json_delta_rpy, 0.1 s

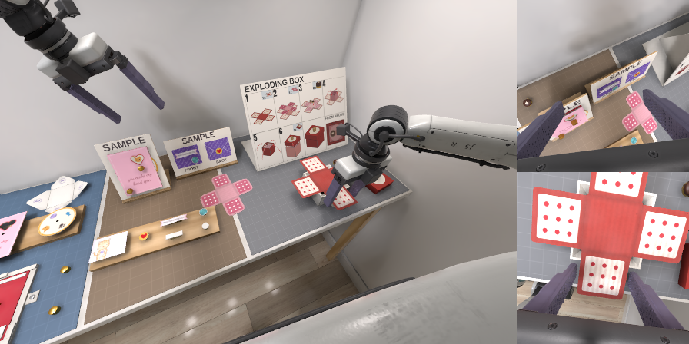R 386 -350 54, 3 0 -100, 11 -99 0, 84. L 673 165 263, 19 -33 -93, -22 -93 28, 128. Base. Head -16 48. Camera 146 -22 524, 64 -18 -74, -28 -96 0

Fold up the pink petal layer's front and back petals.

{"right": {"position": {"x": 2.3, "y": 4.5, "z": 12.0}, "grip": 0.61}}
